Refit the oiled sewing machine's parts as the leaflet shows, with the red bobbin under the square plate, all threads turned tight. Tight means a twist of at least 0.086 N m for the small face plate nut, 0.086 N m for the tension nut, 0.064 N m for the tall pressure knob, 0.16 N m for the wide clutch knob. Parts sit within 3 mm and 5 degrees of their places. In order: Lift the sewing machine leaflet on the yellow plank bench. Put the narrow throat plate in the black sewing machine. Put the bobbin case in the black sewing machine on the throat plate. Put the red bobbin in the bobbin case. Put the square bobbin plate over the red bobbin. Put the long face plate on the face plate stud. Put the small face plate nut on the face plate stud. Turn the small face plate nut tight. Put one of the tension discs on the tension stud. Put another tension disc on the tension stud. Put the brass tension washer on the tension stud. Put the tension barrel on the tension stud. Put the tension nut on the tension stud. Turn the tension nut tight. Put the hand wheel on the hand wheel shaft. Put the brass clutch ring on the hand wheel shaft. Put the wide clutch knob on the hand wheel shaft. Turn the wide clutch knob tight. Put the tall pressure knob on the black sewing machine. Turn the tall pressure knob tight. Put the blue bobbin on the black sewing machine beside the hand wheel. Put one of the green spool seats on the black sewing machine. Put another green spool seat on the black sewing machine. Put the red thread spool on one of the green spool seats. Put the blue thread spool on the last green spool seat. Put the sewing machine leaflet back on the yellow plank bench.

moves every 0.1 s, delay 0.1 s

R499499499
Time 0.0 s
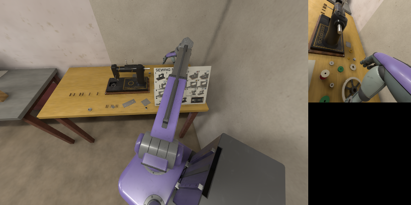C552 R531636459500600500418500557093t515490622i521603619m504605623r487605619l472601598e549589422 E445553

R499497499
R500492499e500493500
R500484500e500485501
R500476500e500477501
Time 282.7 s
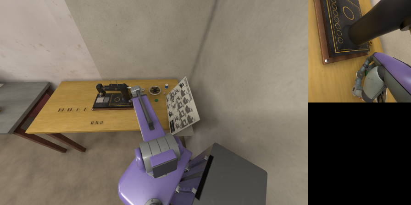C552 R469705414542591501443525578003t518531604i518564604m507533570r492529564l483531556e474644371 E445552

R492491476492470474500
R488490478492469475500
R485489479492469475500
R481489481493470475500
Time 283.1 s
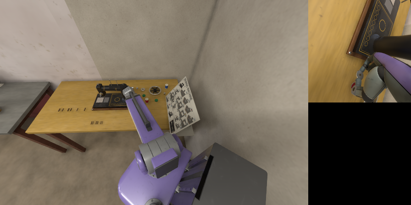C552 R467701404568572516431555546003t518531604i518564604m507533570r492529564l483531556e464642365 E445552

R477489483493470475500
R474490486492471475500
R472491488491471474500
R470492490491471473500
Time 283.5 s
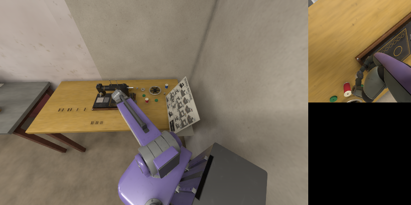C552 R458696399577549540442581512003t518531604i518564604m507533570r492529564l483531556e449642359 E445552

R468493492491472472500
R467493494491473472500
R466493496490474471500
R465494496489475470500
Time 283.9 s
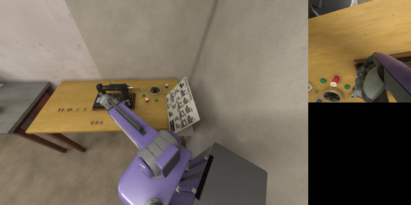C552 R446692396571527565477596485002t518531604i518564604m507533570r492529564l483531556e431645354 E445552

R465494497489477469500
R464494497490479469500
R463493497490480468500
R463493498489480466500
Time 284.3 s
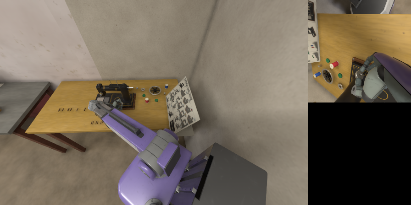C552 R431689396555512583525592470002t518531604i518564604m507533570r492529564l483531556e413652350 E445552

R464493499490481465500
R465493500491482466500
R465493501492482465500
R466493501494483465500
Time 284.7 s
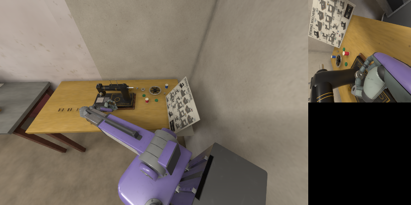C552 R415686396534504594571565472002t518531604i518564604m507533570r492529564l483531556e397661345 E445552

R465493502496483464500
R465493502497483464500
R465494502498483464500
R466495503499485464500
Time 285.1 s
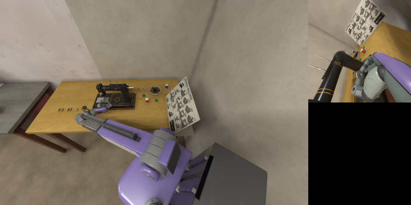C552 R400683397512500599597521488003t518531604i518564604m507533570r492529564l483531556e387672340 E445552

R469496506500487468500
R479498513500492477500
R489499518500495488500
R497499515501498496500
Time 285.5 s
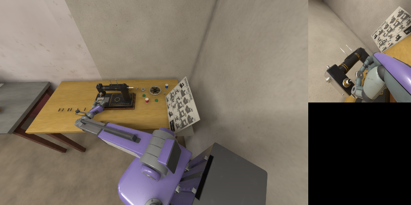C552 R387682399495500600597478505003t518531604i518564604m507533570r492529564l483531556e384681338 E445552

hold
hold
hold
hold
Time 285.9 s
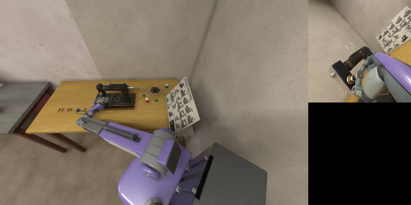C552 R386682403494500600596474506003t518531604i518564604m507533570r492529564l483531556e384682341 E445552

hold
R503499501
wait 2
R501499500
Ri500495498
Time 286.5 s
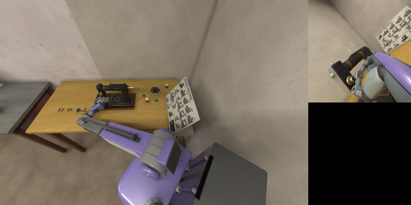C552 R387682403494500600596474506003t518531604i518564604m507533570r492529564l483531556e385682342 E445552

hold
R501499503499500500500
R500498508498501499500
R499498512
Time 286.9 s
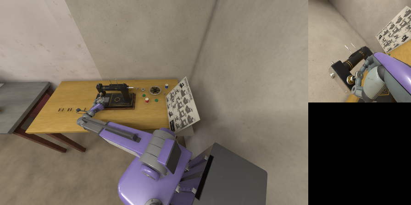C552 R387682404494500600596474506003t518531604i518565605m507533570r492529564l483531556e385682342 E445552

R500499511
R501499507
R501499503
hold
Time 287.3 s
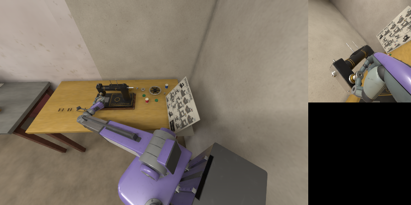C552 R386682408495501600596474506003t517531604i518565605m507533570r492529564l483531556e384681345 E445552

hold
hold
R501499503
R501499506
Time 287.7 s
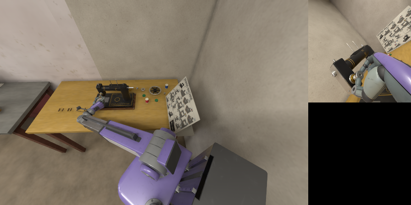C552 R386682408494501600596474506003t517531604i518565605m507533570r492529564l483531556e384681345 E445552

hold
R501499502
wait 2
R501499501499499505500
R501499501499498512500
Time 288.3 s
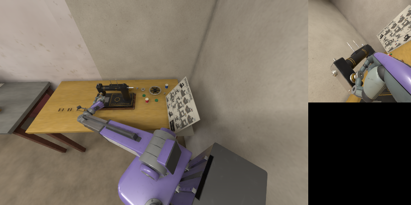C552 R386682409494501600596474506003t517531604i518565605m507533570r492529564l483531556e384682347 E445552

R501499501499497523500
R500499501499495533500
R500499501499493546500
R500499501500492556500
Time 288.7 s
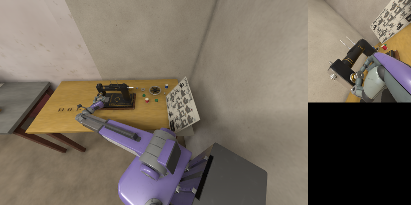C552 R386682409490500599599501510002t517531604i518565604m507533570r492529564l483531556e384676346 E445552

R500499501501494562500
R499499501500496563500
R499498502499498563500
R500498502499499564500
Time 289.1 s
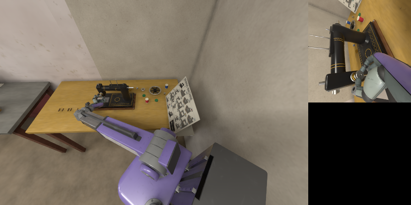C552 R385681409487487598568571518002t518531604i518564604m507533570r492529564l483531556e391662343 E445552

R500498501498500563500
R500497501498500563500
R501497502499500562500
R501497502499499562500
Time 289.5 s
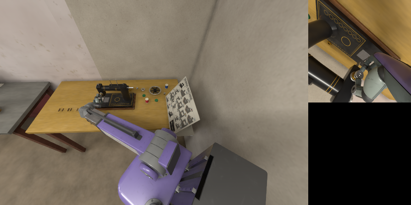C552 R385680409501482598489598518002t518531604i518564604m507533570r492529564l483531556e405654343 E445552

R501498501499499556500
R502498501499499551500
R502499501499500547500
R502499501499500546500
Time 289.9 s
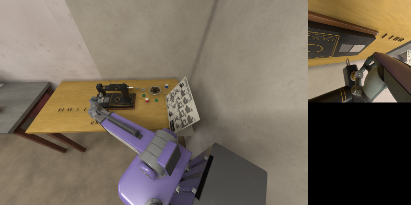C552 R386680409513489598423561517002t518531604i518564604m507533570r492529564l483531556e418657342 E445552

R502499501500500547500
R502499502500500550500
R501499502500500555500
R501499501500500560500
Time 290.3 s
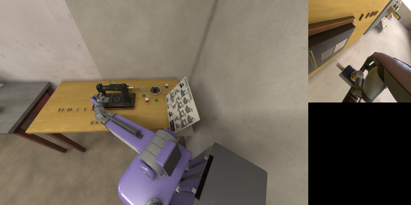C552 R387680409518500598402503518002t518531604i518564604m507533570r492529564l483531556e424665342 E445552

R501499501500500562500
R501500501500501564500
R501500501500501564500
R501500501499501564500t502508496i501497500
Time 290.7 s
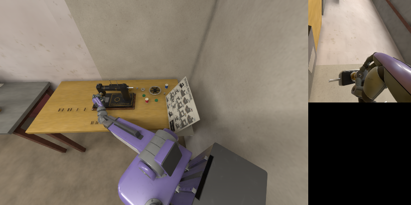C552 R387681409511515598431430518002t517531604i518563604m507533570r492529564l483531556e421678342 E445552

R501500501499502565500
R501500501499502563500
R500500501499502564500
R500500501499502557500
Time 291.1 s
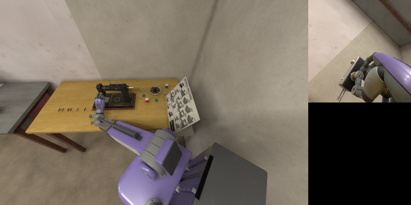C552 R387681409496519598509402520002t517531604i519564605m507533570r492529564l483531556e409687343 E445552

R500500501499502546500
R500499501499502531500
R500499501499502516500
hold
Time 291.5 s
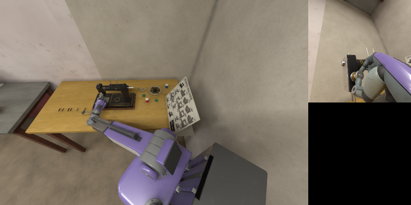C552 R387682409485514598566427520002t517531604i519564605m507533570r492529564l483531556e398686344 E445552

Ri500495498
hold
Rt502506497i500496499r500500499
R500498500502502499500t501502499i501499500
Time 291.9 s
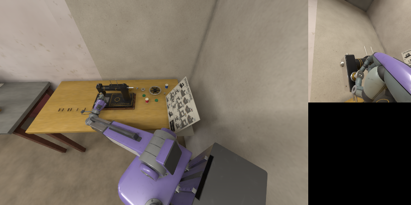C552 R386682409485513598569431520002t517531604i518564605m507533570r492529564l483531556e397685344 E445552

R500498499503504498500t500499500i501500500r499500500l499500500
R500498499503503493500i500501500r499500500l499500500
R501498499502502484500t500499500i500501500r500500499l501500500
R502499500501501467500t500499500i500501500r501500500l501500500
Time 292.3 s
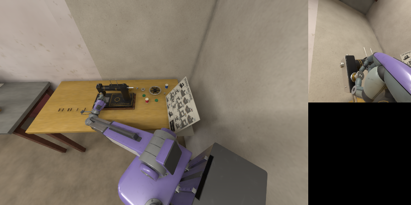C552 R386682409488511599567428516004t517530604i518565605m507533570r491529564l482531556e395687344 E445552

R502498500501500452500t500497500i500503500
R502498500501500443500t500495500i500503500
R502498500501500441500
R501498500502500441500t500499500m500500504r499500503l500499504
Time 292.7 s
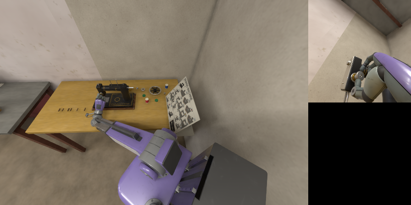C552 R387681409496514599517403515008t517527604i518568605m507533570r492529564l483531556e406689344 E445552

R501498500502499440500i499500500m500501510r499501506l500500505
R501498500501499440500m500502511l500500506
R501499500501499440500m499503510l500501510
R500499500501499441500m499502507r500501503
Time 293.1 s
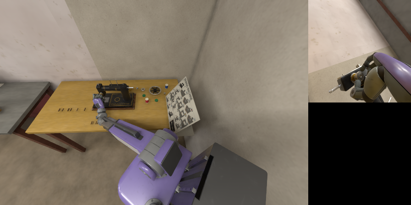C552 R387681409508512599441421514010t517526604i518569605m507533579r492529570l483531560e420682343 E445552

R500498500501499441500m500501503r500501503l500501505
R500499499501499444500m500501502r500501503l500501504
R500499499500500448500m500501502r500501503
R500499500500500452500r500501503
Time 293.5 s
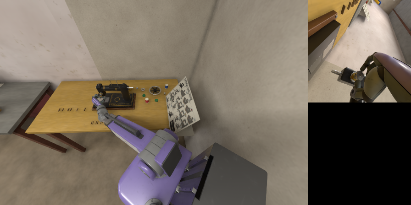C552 R387680409513502599402487513011t517526604i517569605m506535585r492531575l482531568e426668342 E445552

R499499500500499455500l500501502
R499499500501499457500
R500499499501499455500
R500500500500500453500
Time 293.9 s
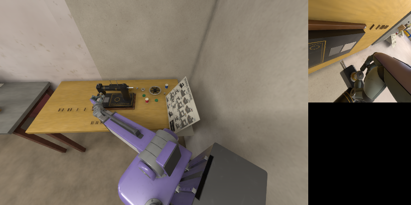C552 R386680409511493599412546513012t517526604i517569605m506536587r492532578l482532570e422658342 E445552

R500501500500500451500
R500502500500500446500
R501501500501500443500
R501501499501500440500
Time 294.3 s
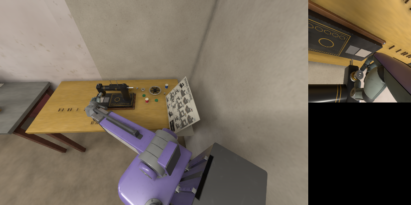C552 R386680409504487599459590513012t517526604i517569605m506536587r492532578l482532570e412653342 E445552

R501501500501501441500
R502501500501501440500
R502500501502501441500
R502500500502500441500
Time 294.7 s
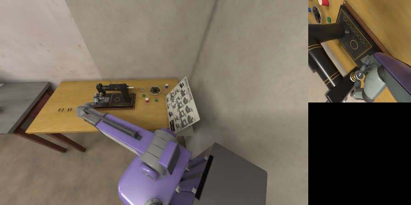C552 R385681409492488599538592514012t517526604i517569605m506536587r492532578l482532570e396656343 E445552

R502500500502501444500
R503499500502501453500
R502499500502501466500
R502499500502500482500
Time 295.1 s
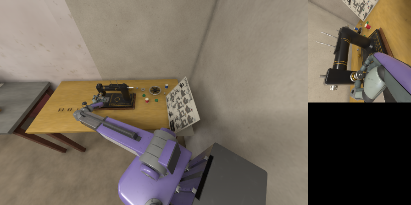C552 R385681409486496599589542515012t517526604i517569605m506536587r492532578l482532570e387667344 E445552

hold
hold
hold
Rt500503500i500497500
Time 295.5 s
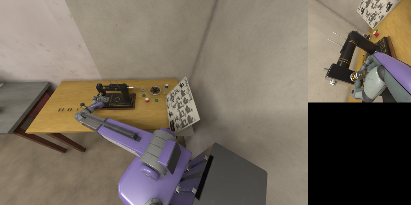C552 R386682409485497599595527515012t517526604i517569605m506536587r492532578l482532570e386670344 E445552

Rt500505500i500495500
R501499500500500501500
Rt500503500i500499500
R501499500500500502500
R501499501500500505500t501499499i501496498
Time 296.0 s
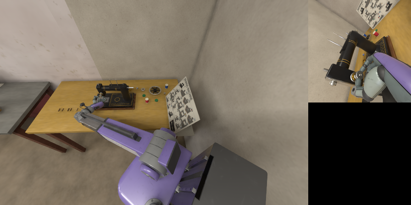C552 R386681409485496599595528515006t517530604i518566606m506536587r492532578l482532570e386670344 E445552

R501499501499500512500t501503498i502492496m500499497r500499496l501499498
R500499500499500521500t501507496i502488494m500498496l502499496
R500498500499500537500t501508497m500498496r500499496
R499498500499500552500t501509496i502489494m500498496r500499496l502499496
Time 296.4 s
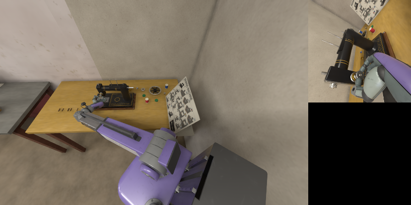C552 R386681409486495599589542515004t518531603i518564605m506535584r492531576l482532568e387667344 E445552

R499498500498500562500i502489495m500498496r500499496l501499496
R500498500498500563500m500499496r500499496l501499496
R500497500498500564500m500499496r500499496l501500496
R500497500498500564500m501499496r500499496l501500497
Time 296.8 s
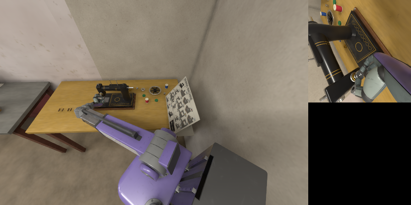C552 R385681409494487599535593515002t519531603i518564605m506533579r492530571l483530563e396656343 E445552

R501497501498500564500t499509496m501499496r500499496l501500497
R501497500498500563500m500499496r500499496
R501498500499499555500m500500496r500500496l500501498
R501498500499499548500
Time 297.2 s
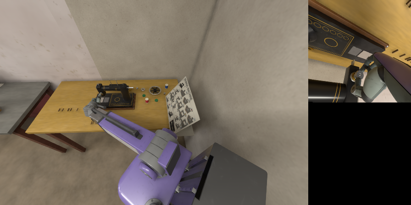C552 R386680409506488599452586514001t519531604i518564605m507532574r492529567l484530559e413653342 E445552

R501498500499499543500
R501498500499500542500m500501498r499500497
R502499501499500541500
R502499501499500542500
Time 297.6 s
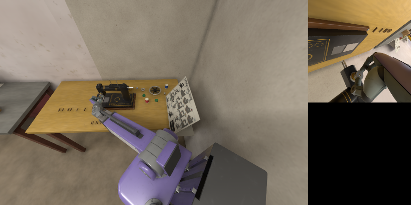C552 R386680409512494599410542513002t519531604i518564605m507532571r492529565l483531557e423659342 E445552

R502499501499500547500
R501499501499500554500
R501499501499500560500
R501499501500500563500
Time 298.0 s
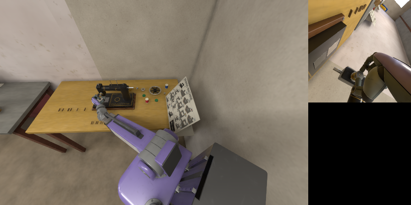C552 R387680409513504599403481514002t518531604i518564605m507533570r492529564l483531557e426669342 E445552

R501499501500500564500
R501500501500500564500
R501500501499501564500
R501500501499501564500
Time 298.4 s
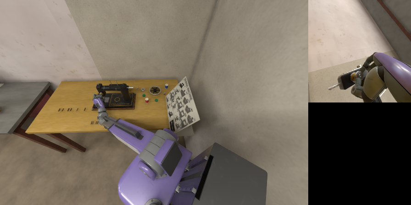C552 R387681409505513599450414514002t518531604i518563605m507533570r492529564l483531557e419683343 E445552

R501500501499502564500
R501500501498502565500
R500500501498502556500
R500500500499502544500
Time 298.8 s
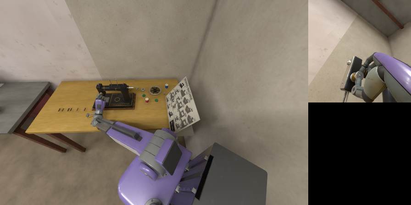C552 R387681409493514599534407515002t517531604i518563605m507533570r492529564l483531557e403689344 E445552

R500500500499502528500
hold
hold
hold
